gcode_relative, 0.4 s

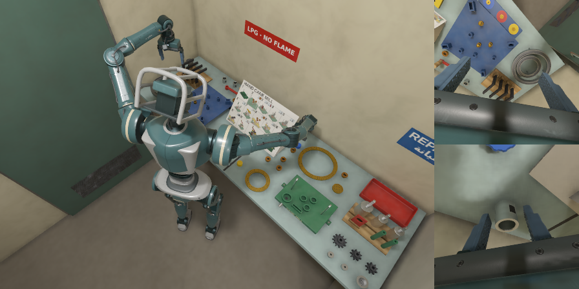R 532 -571 868, 33 12 -94, -32 95 1, 53. L 503 221 1286, 0 0 -100, 0 100 0, 110. Base. Camera -530 -363 2153, 53 17 -83, 29 -96 -2

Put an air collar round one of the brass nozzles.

T1 G91 G1 X0.0 Y0.0 Z0.0 A0.0 B0.0 C0.0 S28.7
